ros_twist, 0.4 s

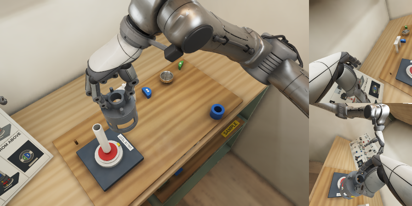R 556 51 1113, 0 -1 -100, 28 96 -1, 27, tips 15 30 134, 26 73 136, 6 72 135, -11 46 60. L 655 309 1091, 0 0 -100, -94 34 0, 104, tips 9 10 133, 25 -112 135, 6 -113 135, -11 -113 131. Base. Camera 257 125 1491, 52 -29 -80, -52 -86 -2

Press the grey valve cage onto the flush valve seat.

right_twist: {linear: {x: 0.034, y: 0.137, z: 0.025}, angular: {x: 0.00, y: 0.00, z: 0.57}}
right_gripper: {position: 0.012}
right_thumb: {thumb_x: 0.000, thumb_y: 0.000, thumb_z: 0.000}
right_index: {index_x: 0.000, index_y: 0.000, index_z: 0.000}
right_middle: {middle_x: 0.000, middle_y: 0.000, middle_z: 0.000}
right_ring: {ring_x: 0.000, ring_y: 0.000, ring_z: 0.000}
left_twist: {linear: {x: 0.000, y: 0.001, z: 0.000}, angular: {x: 0.00, y: 0.00, z: 0.00}}
left_gripper: {position: 0.104}
left_thumb: {thumb_x: 0.000, thumb_y: 0.000, thumb_z: 0.000}
left_index: {index_x: 0.000, index_y: 0.000, index_z: 0.000}
left_middle: {middle_x: 0.000, middle_y: 0.000, middle_z: 0.000}
left_ring: {ring_x: 0.000, ring_y: 0.000, ring_z: 0.000}
cmd_vel: {linear: {x: 0.000, y: 0.000}, angular: {z: 0.000}}
